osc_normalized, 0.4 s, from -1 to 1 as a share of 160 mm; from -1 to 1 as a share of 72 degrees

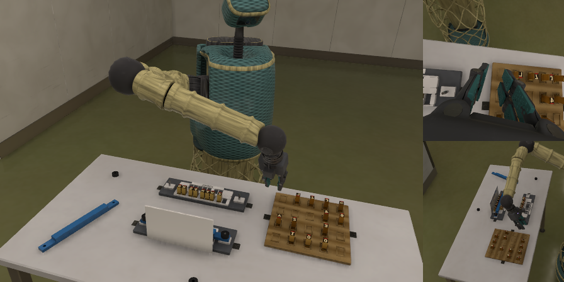R 601 87 981, -40 22 -89, 49 87 0, 31. Base. Camera 1622 -180 1703, -87 4 -49, 3 100 2

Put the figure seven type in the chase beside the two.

[0.070, 0.454, 0.000, -0.010, -0.008, -0.529, 0.39, 0.000, 0.000, 0.000]
